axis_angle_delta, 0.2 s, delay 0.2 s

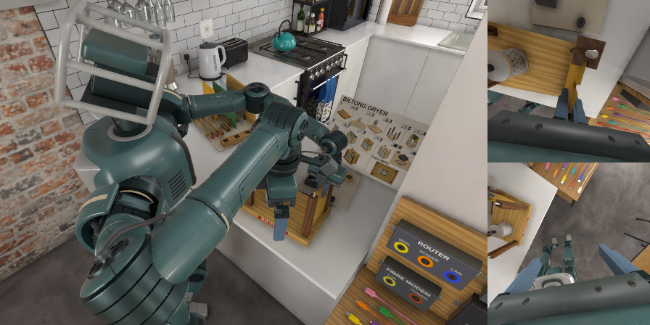R 357 -207 439, 0 0 -100, 0 -100 0, 110. L 566 78 183, 0 0 -100, 77 -63 0, 4. Base. Camera 280 -595 899, 3 76 -65, 100 -4 0

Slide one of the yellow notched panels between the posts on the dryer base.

right position: 0.0 0.0 0.0
left position: 0.0 0.0 -0.2; gripper: 2.6
base: 0.0 0.0 0.0
